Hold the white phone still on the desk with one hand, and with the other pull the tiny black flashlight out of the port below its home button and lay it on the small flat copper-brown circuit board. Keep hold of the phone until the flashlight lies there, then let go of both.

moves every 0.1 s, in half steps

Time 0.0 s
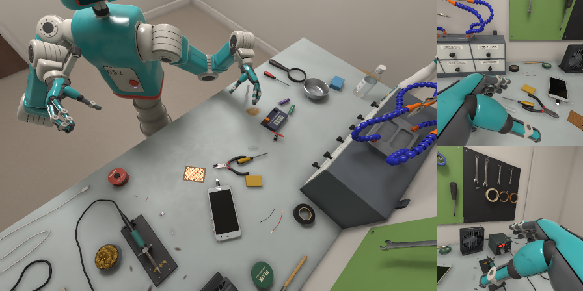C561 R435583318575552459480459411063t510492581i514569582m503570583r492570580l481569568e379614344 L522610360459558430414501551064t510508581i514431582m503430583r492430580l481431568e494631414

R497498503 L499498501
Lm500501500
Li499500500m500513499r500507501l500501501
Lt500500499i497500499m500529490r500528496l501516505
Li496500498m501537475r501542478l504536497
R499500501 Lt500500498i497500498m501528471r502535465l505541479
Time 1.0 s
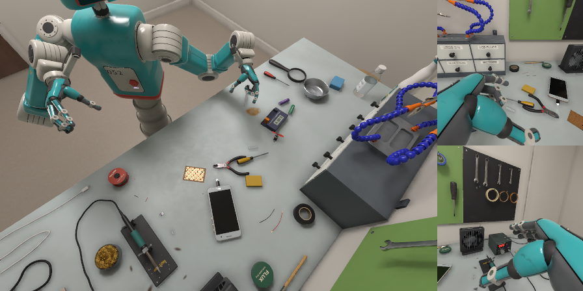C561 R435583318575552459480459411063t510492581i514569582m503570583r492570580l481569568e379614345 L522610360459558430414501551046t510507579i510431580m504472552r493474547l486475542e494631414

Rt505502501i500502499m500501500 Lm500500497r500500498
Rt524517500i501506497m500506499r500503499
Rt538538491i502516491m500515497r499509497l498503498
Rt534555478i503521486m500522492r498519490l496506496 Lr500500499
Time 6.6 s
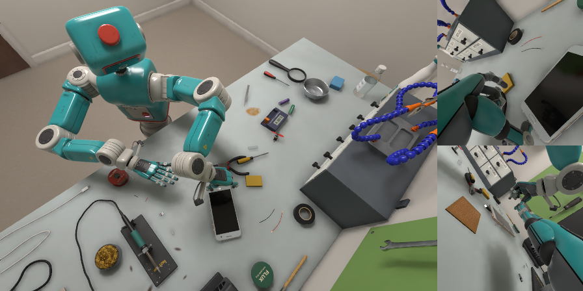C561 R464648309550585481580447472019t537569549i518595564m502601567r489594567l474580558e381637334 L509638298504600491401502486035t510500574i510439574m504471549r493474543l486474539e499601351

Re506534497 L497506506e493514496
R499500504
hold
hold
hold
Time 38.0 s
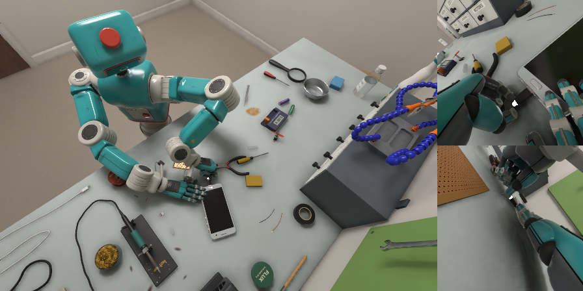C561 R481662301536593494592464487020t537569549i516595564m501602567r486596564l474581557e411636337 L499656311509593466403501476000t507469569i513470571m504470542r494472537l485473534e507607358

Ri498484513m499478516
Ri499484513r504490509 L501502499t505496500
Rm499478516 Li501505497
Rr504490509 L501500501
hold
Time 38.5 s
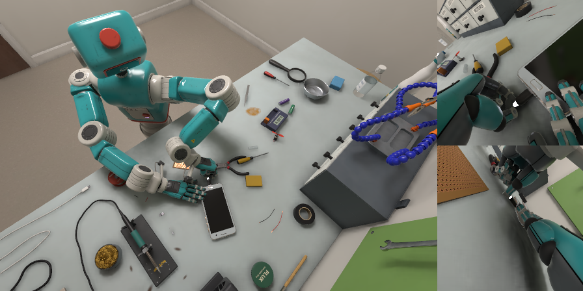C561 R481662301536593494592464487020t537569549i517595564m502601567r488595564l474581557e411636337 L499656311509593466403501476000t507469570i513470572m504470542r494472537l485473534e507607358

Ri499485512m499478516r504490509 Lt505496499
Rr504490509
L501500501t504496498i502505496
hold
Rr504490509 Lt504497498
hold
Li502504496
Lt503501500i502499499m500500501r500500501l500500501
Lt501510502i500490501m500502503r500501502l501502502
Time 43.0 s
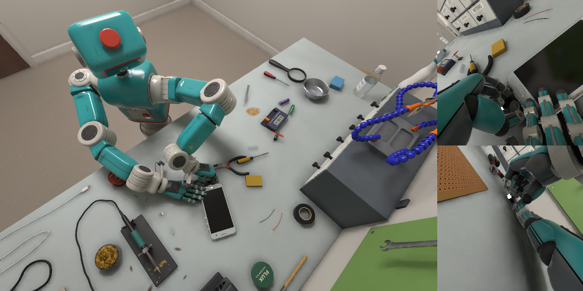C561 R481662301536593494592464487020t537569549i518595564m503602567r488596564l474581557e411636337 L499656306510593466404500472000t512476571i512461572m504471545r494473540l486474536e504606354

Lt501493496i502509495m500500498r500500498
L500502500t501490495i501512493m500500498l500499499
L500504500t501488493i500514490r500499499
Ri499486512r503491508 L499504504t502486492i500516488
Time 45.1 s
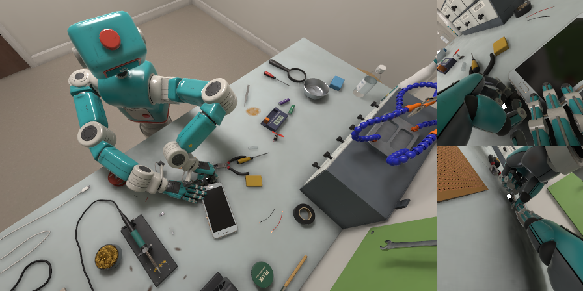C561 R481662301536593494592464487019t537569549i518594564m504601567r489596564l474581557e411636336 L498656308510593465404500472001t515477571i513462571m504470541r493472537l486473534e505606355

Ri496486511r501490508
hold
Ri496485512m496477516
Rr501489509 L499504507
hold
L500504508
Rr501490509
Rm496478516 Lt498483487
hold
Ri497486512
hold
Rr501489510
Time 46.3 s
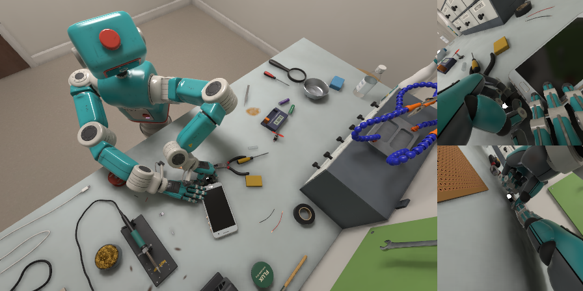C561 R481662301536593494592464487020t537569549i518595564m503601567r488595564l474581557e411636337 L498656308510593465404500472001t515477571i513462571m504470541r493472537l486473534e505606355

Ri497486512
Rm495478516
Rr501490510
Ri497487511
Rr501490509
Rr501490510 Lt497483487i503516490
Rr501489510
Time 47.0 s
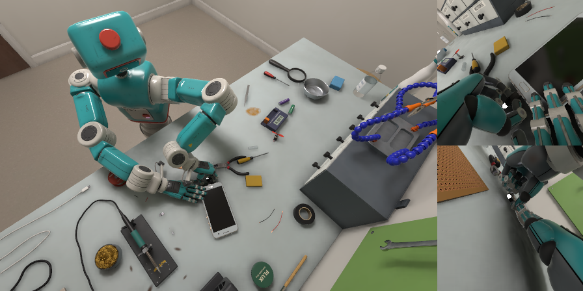C561 R481662301536593494592464488020t537569549i518595564m503601567r488596564l474581557e411636336 L498656308510593465404500472001t515476571i513462571m504470541r493472537l486473534e505606355

Rr501490509
L499504507
Ri497487511r502489510
Rr502491509 Lt502485490i503517488
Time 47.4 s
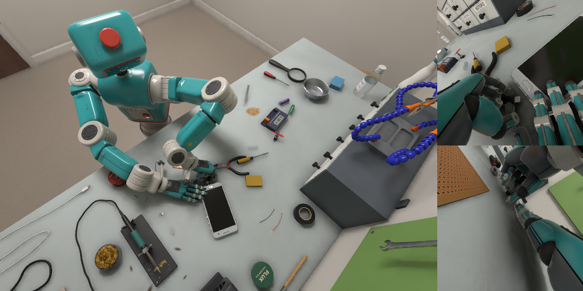C561 R481662302536593494592464487020t537569549i517595564m502601567r487596564l474581557e411636337 L498656309510593466404500472000t506474568i513462572m504470541r493472537l486473534e505606355

Rr502491508 Lt505487493
Ri498487511m497479516r503490509 Lt506489495i503516488
Rr503489509
Ri499487511r503491508 L501504501t508492498i502512493
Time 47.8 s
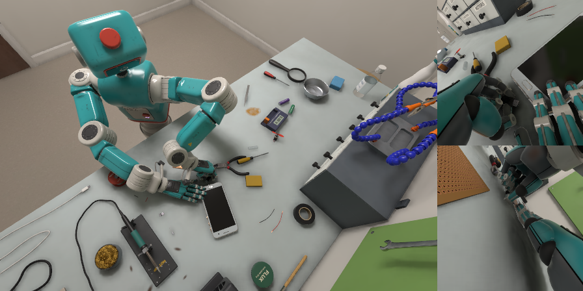C561 R481662302536593494592464487020t537569549i517595564m502602567r488596564l474581557e411636337 L498656309510593466404500472000t503474567i513463571m504470541r493472537l486473534e505606355

Rr503490509 Lt508494499i501510494
Rm497478517 L502504504t509495500i501508495
Rm497478517 L500504506
Lt507495499i500507495
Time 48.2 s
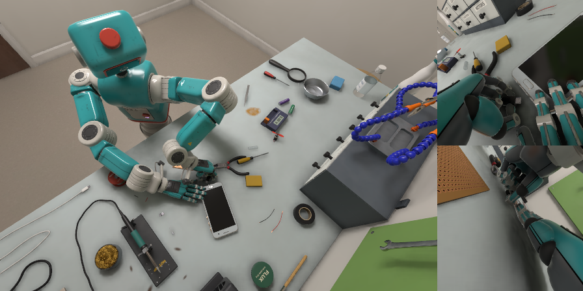C561 R481662301535593494592464487020t537569549i517595563m503602566r488596564l474581557e411636337 L498656310510593466404500472000t507476569i513462572m504470541r493472537l486473534e505606355

Lt506495499
Ri498486511 Li501507496
Li501506497
hold
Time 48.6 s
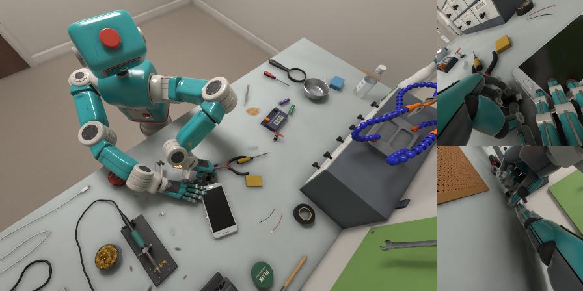C561 R481662301535593494592464487020t537569549i517595563m503602566r488596564l474581557e411636337 L498656310510593466404500472002t510478570i513462571m504470541r493472537l486473534e505606355

Ri499485512m497478516 Lt502494499
L503500503
L503496503t502493498
Rm497477516r503489510 L501490501t502490497i502508497
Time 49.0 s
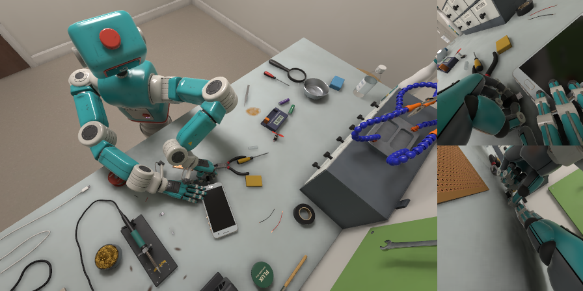C561 R481662301536593494592464487020t537569549i518595563m503602566r488596564l474581557e411636337 L498656310510593466404500472003t511478571i512462572m504470541r493472537l486473534e505606356

Ri498485512 L499484501t501493498i501506498
Rm497477517 L490482507501504501500t501496499i500504499
L482482516504506504500t501497499i498505498m500500501
Ri498485512m497477517 L471482522509510505500r500500501
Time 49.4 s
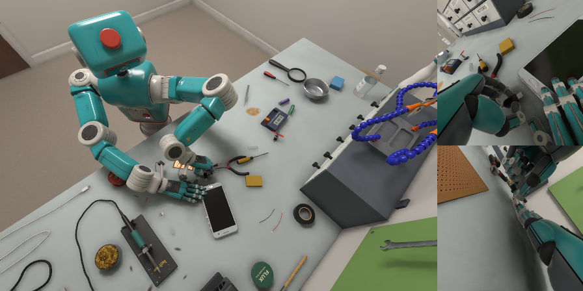C561 R481662301536593494592464487020t537569549i518594564m503602567r489596564l474581557e411636337 L495652312508594468403499475003t512478571i512461573m504470542r493472537l486473534e505605357

Rr502489510 L462482528510514507500m500501501
L453484535511518508500
L448490539513518510500
Ri498485513 L453498535513516510500l500500501
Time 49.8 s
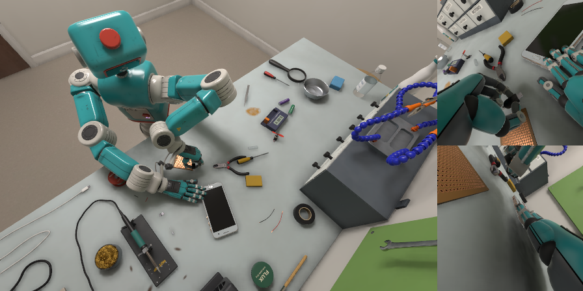C561 R481662301536593494592464487020t537569549i518594564m503602567r489596564l474581557e411636337 L485649319498597475401495486002t512478571i512461573m504471542r493472538l486473534e504602358

L460504531510514510500t500494498i501506497
L469508523507510507500t500496498i501505497r500500499l500499500
Ri498486512 L481508517506508506500
L490504510t501496499r501500500
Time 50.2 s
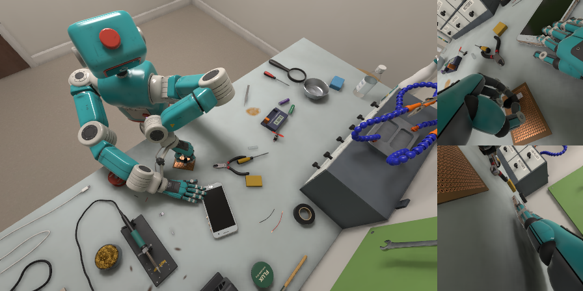C561 R481662301536593494592464487020t537569549i518595564m503602567r489596564l474581557e411636337 L479651323492598481401491493002t511478571i512461573m504471542r493472537l485472534e503600358

Li501504498r500500501l501501500
hold
hold
hold
hold
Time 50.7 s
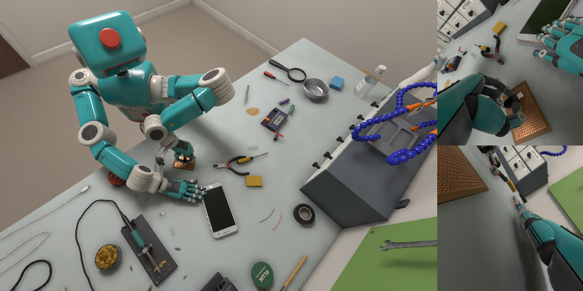C561 R481662301536593494592464487020t537569549i518595564m503602567r489596564l474581557e411636337 L478650324492598481401491493003t512478572i512461573m504471542r493472538l486473534e503600358

L503502497
hold
hold
hold
Rr502489511 L500506503
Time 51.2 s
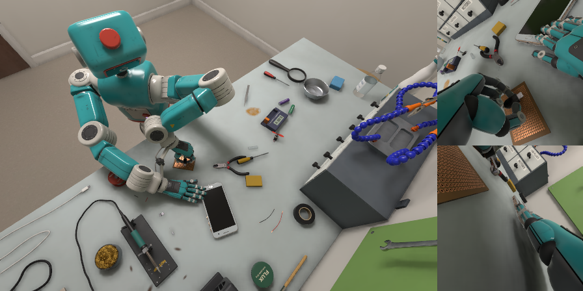C561 R481662301536593494592464487020t537569549i518595564m503602567r489596564l474581557e411636337 L478651323492598481401491493003t512478572i512461573m504471542r493472538l486473534e502600358

L500512503
Rr502489510 L500514503
L500514503
Rm496477516r502486512 L500510503
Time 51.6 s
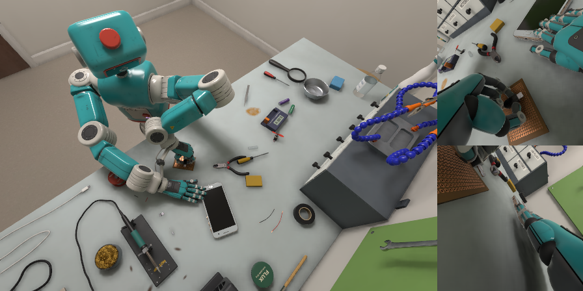C561 R481662301536593494592464487020t537569549i518595564m503602567r489596564l474581557e411636337 L478653323492598481401491493003t512478572i512461573m504471542r493472538l486473534e502601357

Rr502488511 L500508503t500497499i500503499
Rr501489510 Lt500499500i500501500
Rr502488510 Lt500501500i500499500
Lt500503500i500497500
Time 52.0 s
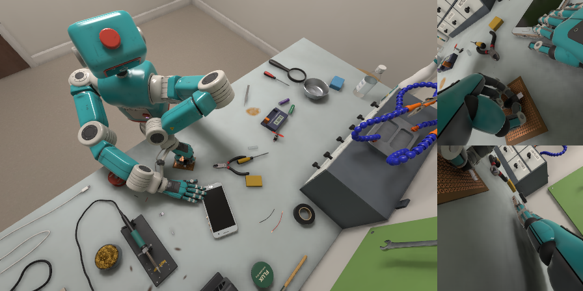C561 R481662301536593494592464487020t537569549i518595564m503601567r488596565l474581557e411636337 L478654324492598481401491493004t512479572i512461573m504471542r493472538l486473534e502601356

Ri498486511m497478516r502489510 Lt500504500i500496499
hold
Rr502489509 Lt500501500i500497500m500500502r500501502l500500501
Rr502490509 Lm500500504r500501503
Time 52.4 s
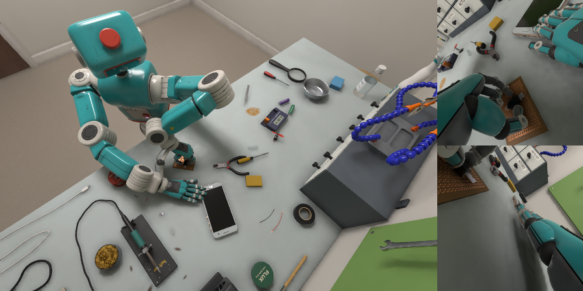C561 R481662301536593494592464487020t537569549i518594564m503601567r488596564l474581557e411636337 L478654324492598481401491493009t512483572i512457573m504471543r493472539l486473535e502601356

Ri498486512 Lt499500500i499499500m500501505r500500502l500501503
Rr502489509 Lm500500504r500500502
Rm497479516 L500498500m500500503
L500494500l500500501
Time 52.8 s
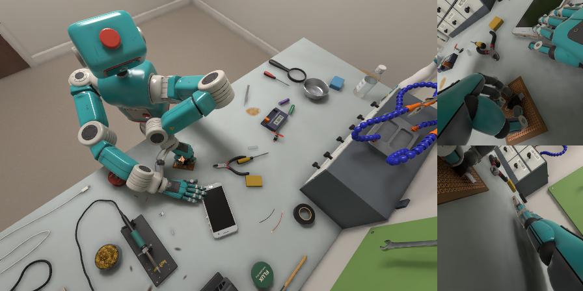C561 R481662301536593494592464487020t537569549i518595564m503602567r488595564l474581557e411636337 L478654324492598481401491493009t511483572i511456573m504471548r493473542l486474537e502601356

Rr502489510 L501488501r500500501l500500501
L501478501r500500501
L501470501l500500501
L501468501r500500501e503496508
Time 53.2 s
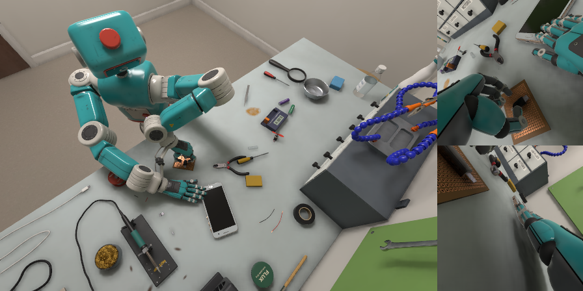C561 R481662301536593494592464487020t537569549i518595564m503602566r488596564l474581557e411636337 L478650324492598481401491493010t511483572i511456573m504471549r493473543l486474538e502600358

L501470501
Ri498485512 L501482501
Rm497478517 Ll501500501
L500498500
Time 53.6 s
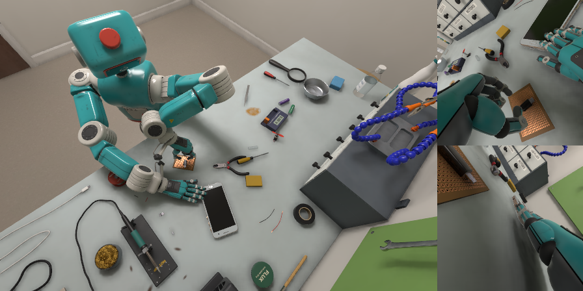C561 R481662301536593494592464487020t537569549i518595564m503602567r488596564l474581557e411636337 L478646324492598481401491493010t511483572i511456573m504471549r493473543l486474539e503599359

hold
Rm497478516 L501500501
R499518504503502508500 L502496504t499511500i499489500
R500510503502502504500 L500486506r500501500
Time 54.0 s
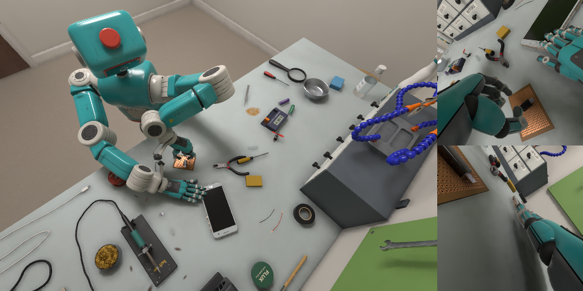C561 R482661301537593494592463487019t537569549i518594564m503601568r488595565l474581557e411636337 L478646324492598481401491493012t511484572i511454573m504471549r493473544l486474540e503599359

R500504503501500499500m497478515 L499474510499500499500t499510500e493482516
R503498503501500496500 L498464517e492476523
R503492503501502493500m497482512r502492507 L493460524e493476527
R502488504500502492500i498493505m497486509r501495504 L491462530e491476530
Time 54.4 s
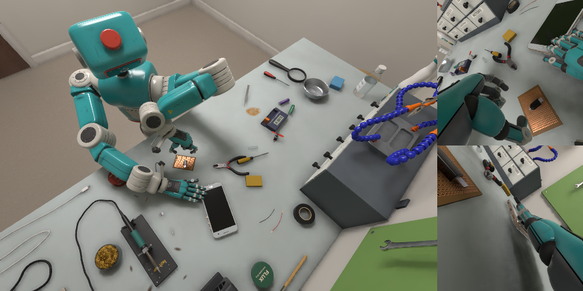C561 R483660301543590494589456487011t537569549i517586572m502592575r489587572l474581557e410637336 L478639327492598480401491493026t510494572i510445573m504471549r493474544l486474540e502595364

R499486504500502489500i498497502m497490506r501500501e490496496 L491466530499500499500e492478528
R497480506498500487500i499501499m498495503r499507494 L492472528
R495476509497500489500i501509493m499500500r499509492 L493478524
R493476513498500490500i502511491m502512492r498508492 L495482517
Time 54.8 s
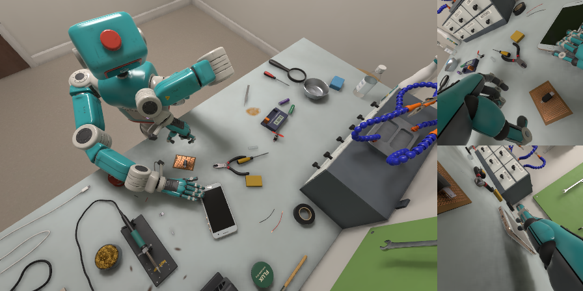C561 R483656301551586492585448488006t537569549i516585572m499584581r489591570l474581557e407637335 L476633332493598479401491494026t510494572i510445573m504471549r493474544l486474540e501591370

R490468516498502496500i502508494m503516488r499505494 L496488510
R486456520499504507500i501505495m503514489
R481448523499506516500m502507494
R477450527498510523500m501503497e482422499
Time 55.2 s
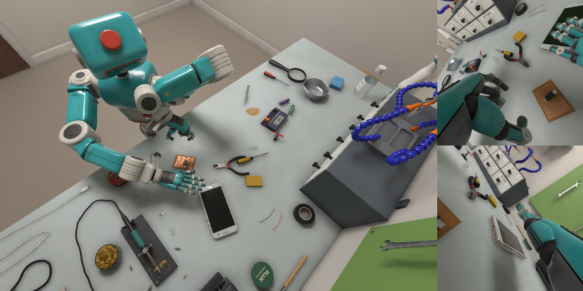C561 R481648304548587490586451486019t537569549i517594565m503601568r488595564l474581557e401629333 L476632333493598480401491494026t510494572i510445573m504471549r493474544l486474540e500591371

R475458529498510526500e485424507
R477466527498510523500e489444509
R481474523499508518500
R485480519499506513500
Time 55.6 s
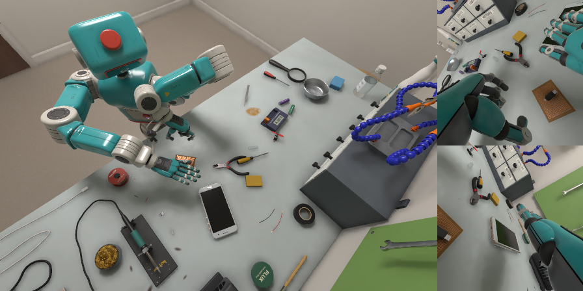C561 R476640309532594486592466480020t537569549i517595564m503601567r488596564l474581557e398615335 L476632333493598480401491494026t510494572i510445573m504471549r493474544l486474540e500591371

R489488512500502508500
R494494506
R497498503500500500500
hold
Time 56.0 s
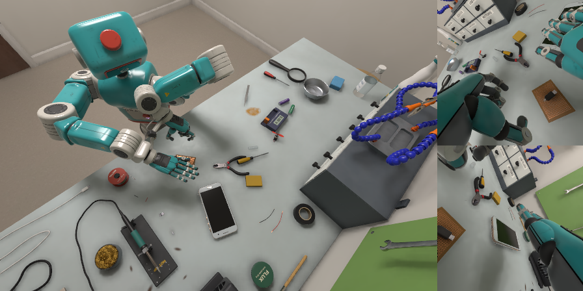C561 R475639310528595486593469479020t537569549i517595564m503601567r488596564l474581557e398613336 L476632333493598480401491494026t510494572i510445573m504471549r493474544l486474540e500591371

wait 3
R497498506 L497498503
L496498504
R497498506
hold
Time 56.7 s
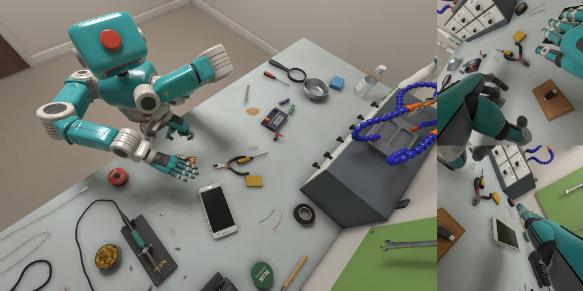C561 R475639311529595486593469479020t537569549i517595564m503601567r488596564l474581557e398613336 L476632333493598480401491493026t510494572i510445573m504471549r493474544l486474540e500591371

hold
hold
hold
hold
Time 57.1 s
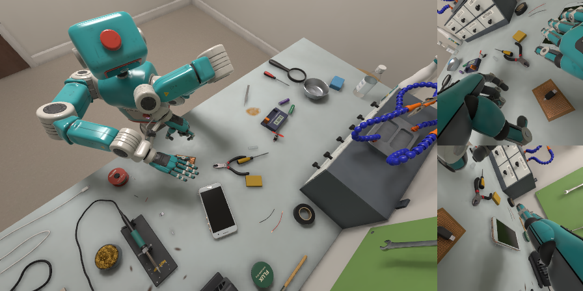C561 R475639311529595486593469479020t537569549i517595564m503601567r488596564l474581557e398613336 L476632333493598480401491493026t510494572i510445573m504471549r493474544l486474540e500591371

hold
hold
hold
hold
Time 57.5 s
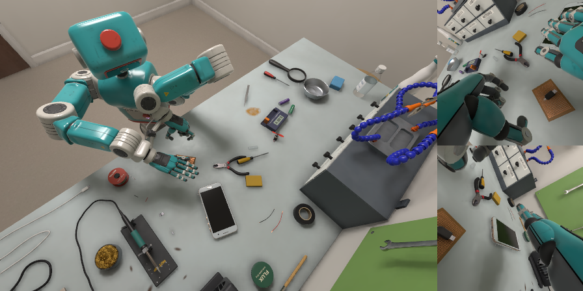C561 R475639311529595486593469479020t537569549i517595564m503601567r488596564l474581557e398613336 L476632333493598480401491494026t510494572i510445573m504471549r493474544l486474540e500591371

done
